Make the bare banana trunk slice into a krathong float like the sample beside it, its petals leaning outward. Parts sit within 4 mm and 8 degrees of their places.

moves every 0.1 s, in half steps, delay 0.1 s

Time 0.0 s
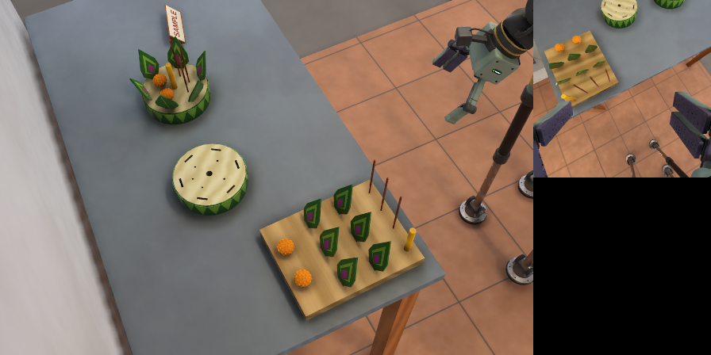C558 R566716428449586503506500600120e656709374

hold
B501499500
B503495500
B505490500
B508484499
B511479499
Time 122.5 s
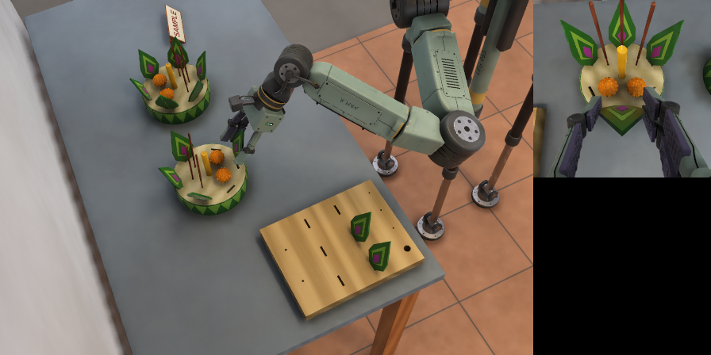C558 R462766438445581481467500594055e577749425

hold
hold
R500506500
R500514500
R500516500
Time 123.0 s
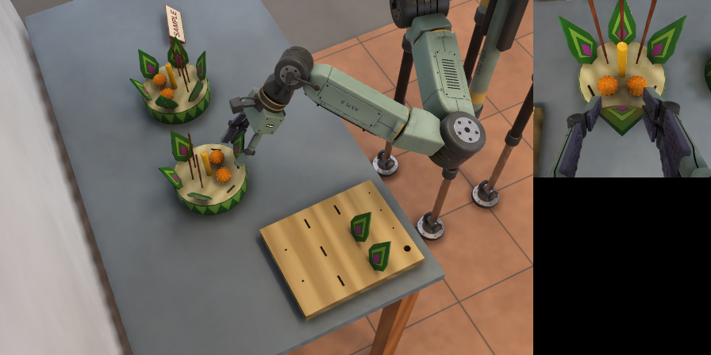C558 R463767438445581480467500594055e577750425

R500512500
R500510500
R500510500
hold
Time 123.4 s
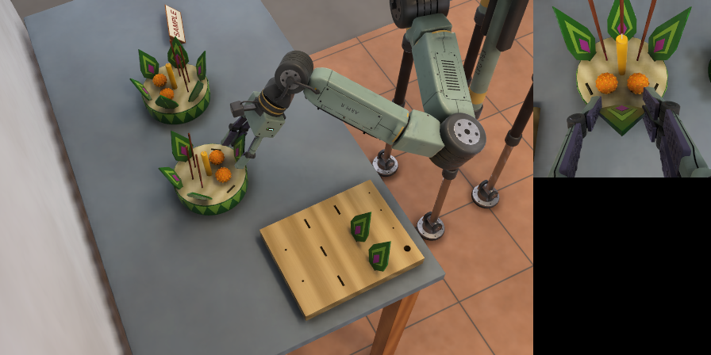C558 R462770438445581481467500594055e578751425

hold
R500500500
hold
R500502500
R500510500
R500518500
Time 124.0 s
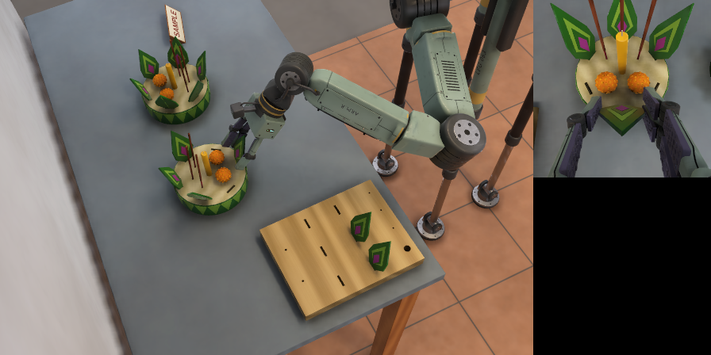C558 R462771438445581480467500594055e578752425

R500520500
R500516500
R500508500
hold
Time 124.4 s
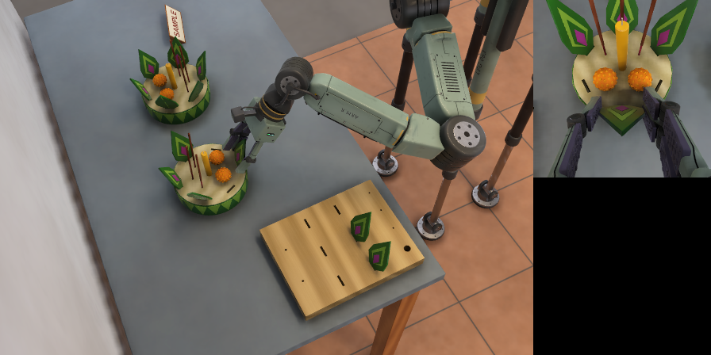C558 R462775438445581480467500594055e578754426

hold
R500502500500500500506
hold
R500500500
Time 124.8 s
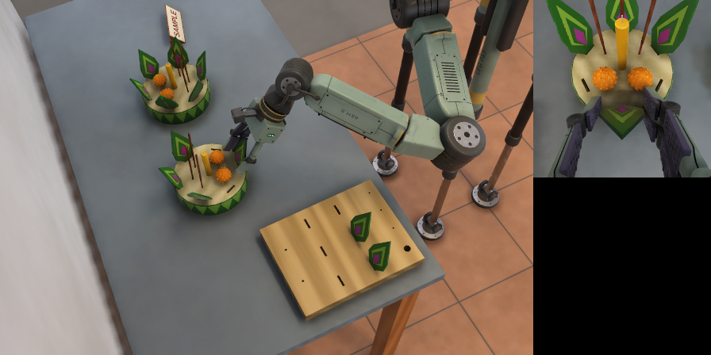C558 R462775438445581480467500594058e579754426

hold
hold
hold
R510486503
R521470507
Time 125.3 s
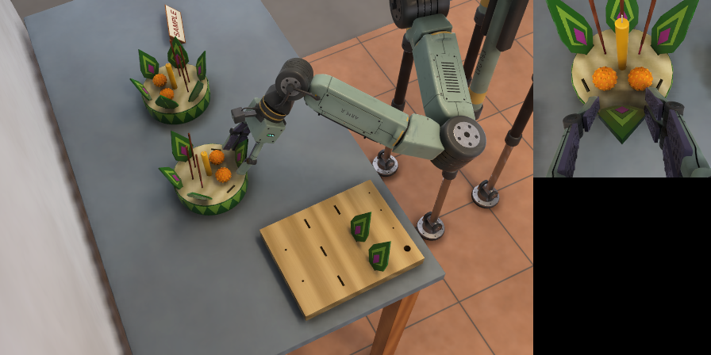C558 R463775438445581481467500594061e579754426

R531454511
R537448512
R534450511
R533458507
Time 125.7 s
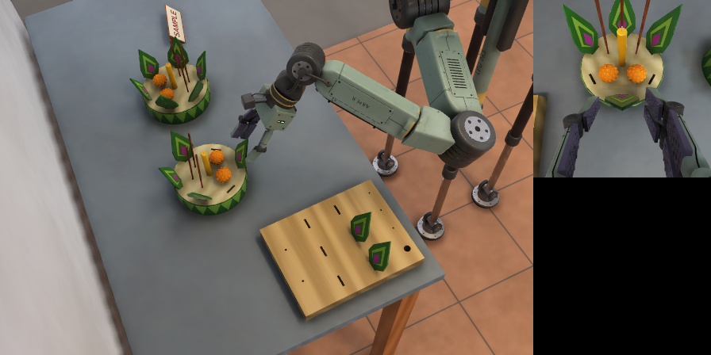C558 R469765440445581480467500594061e582750425

R544458501
R561454493
R579450484500498500500
R590452475
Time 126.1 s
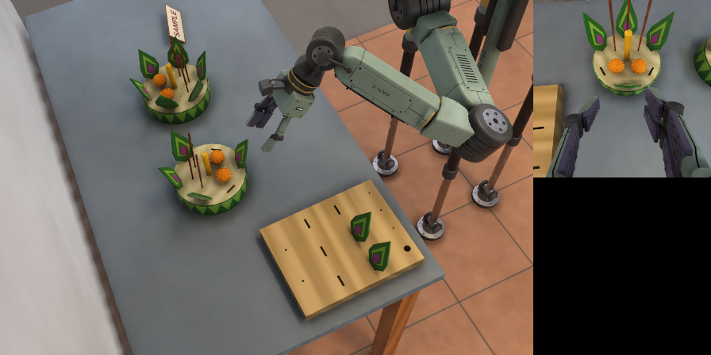C558 R480756440445581480467500594061e589746426

R598458469501498502500
R602464461501496502500
R601474457500496500500e578526541
R601482451500496500500
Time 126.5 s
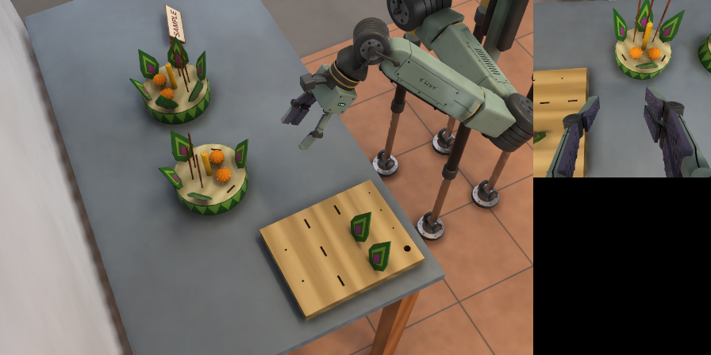C558 R501747433444580479464500593061e607747433

R599488445500496500500
R598494441500496500500
R596502438500496500500
R591510434500496500500
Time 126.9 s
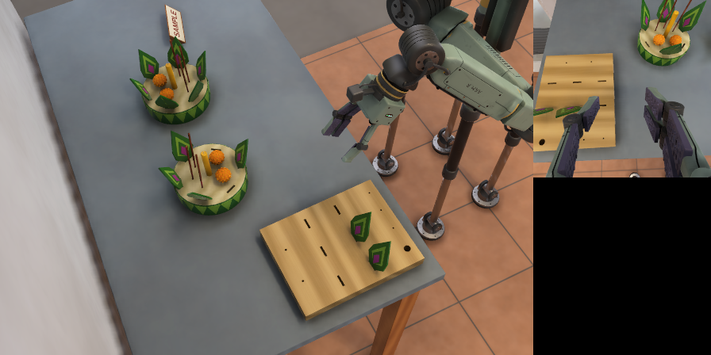C558 R522745421444580477462500593061e622754443

R584520429498494501500
R577528427498494501500
R561536432
R541538442499496498500
